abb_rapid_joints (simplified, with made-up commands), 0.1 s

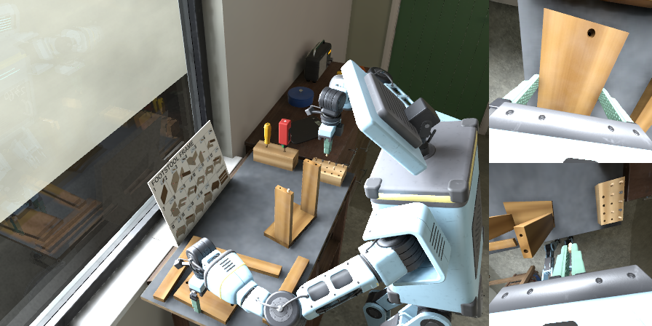R joints 119 47 -80 124 107 -101 79, 364 -188 1123, -1 -1 -100, 0 -100 1, 6. L joints 72 43 -52 72 63 -93 16, 557 386 868, 0 0 -100, -6 -100 0, 110. Torso joints 472. Base. Camera 37 1063 2078, 37 -69 -62, -89 -45 -4
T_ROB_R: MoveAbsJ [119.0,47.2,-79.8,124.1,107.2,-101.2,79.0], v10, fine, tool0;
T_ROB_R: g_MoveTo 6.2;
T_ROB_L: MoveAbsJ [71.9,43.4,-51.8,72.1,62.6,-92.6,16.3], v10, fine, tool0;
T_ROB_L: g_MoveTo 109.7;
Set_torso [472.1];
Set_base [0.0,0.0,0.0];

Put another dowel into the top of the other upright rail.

T_ROB_R: MoveAbsJ [121.3,38.2,-78.6,118.4,109.4,-102.0,83.1], v400, fine, tool0;
T_ROB_R: g_MoveTo 0.2;
T_ROB_L: g_MoveTo 100.0;
Set_base [0.0,0.1,0.0];
